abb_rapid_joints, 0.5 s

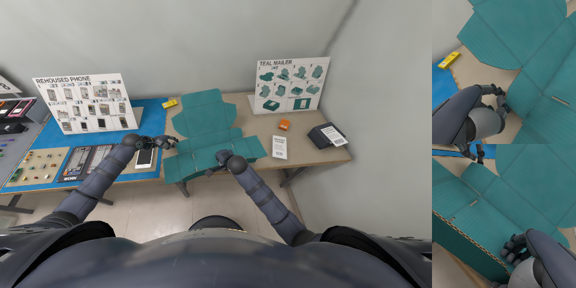R joints 2 9 -38 107 -3 -69 21, 425 -19 839, -1 0 -100, 94 35 -1, 42, tips 15 19 124, 21 77 125, 4 74 124, -12 71 121, -27 73 109. L joints 8 39 -22 98 47 -56 15, 494 242 853, -13 -26 -96, -98 17 8, 0, tips 33 -78 95, 29 -110 121, 5 -41 64, -10 -38 59, -22 -37 55. Torso joints 811. Base. Head 1 57. Camera 118 1 1508, 54 1 -84, 2 -100 0
T_ROB_R: MoveAbsJ [2.5,9.4,-38.2,107.0,-3.0,-68.6,20.8], vmax, fine, tool0;
T_ROB_R: g_MoveTo 41.7;
T_ROB_R: Set_thumb [14.9,19.0,124.1];
T_ROB_R: Set_index [20.8,77.3,124.6];
T_ROB_R: Set_middle [4.1,74.0,124.4];
T_ROB_R: Set_ring [-12.3,70.9,121.3];
T_ROB_R: Set_little [-27.1,73.5,109.2];
T_ROB_L: MoveAbsJ [8.5,39.3,-21.7,97.7,47.5,-55.8,15.3], vmax, fine, tool0;
T_ROB_L: g_MoveTo 0.0;
T_ROB_L: Set_thumb [33.1,-78.2,94.8];
T_ROB_L: Set_index [28.8,-109.8,121.2];
T_ROB_L: Set_middle [5.4,-40.8,64.3];
T_ROB_L: Set_ring [-9.6,-37.5,59.0];
T_ROB_L: Set_little [-22.0,-37.3,54.6];
Set_torso [810.6];
Set_base [0.0,0.0,0.0];
Set_head [1.1,57.3];

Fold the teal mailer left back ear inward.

T_ROB_R: MoveAbsJ [2.8,9.2,-38.3,105.6,-2.6,-69.1,20.6], vmax, fine, tool0;
T_ROB_R: g_MoveTo 27.0;
T_ROB_R: Set_thumb [15.0,25.4,123.1];
T_ROB_R: Set_index [20.7,73.8,124.9];
T_ROB_R: Set_middle [4.1,74.7,124.6];
T_ROB_R: Set_ring [-12.3,70.8,121.3];
T_ROB_R: Set_little [-27.2,73.3,109.2];
T_ROB_L: MoveAbsJ [0.6,41.8,-20.4,108.1,43.0,-56.5,20.8], vmax, fine, tool0;
T_ROB_L: Set_thumb [33.3,-78.7,94.8];
T_ROB_L: Set_index [29.0,-110.3,121.4];
T_ROB_L: Set_middle [5.4,-40.8,64.2];
T_ROB_L: Set_ring [-9.7,-37.7,59.4];
T_ROB_L: Set_little [-21.5,-37.6,54.8];
Set_head [0.9,57.2];
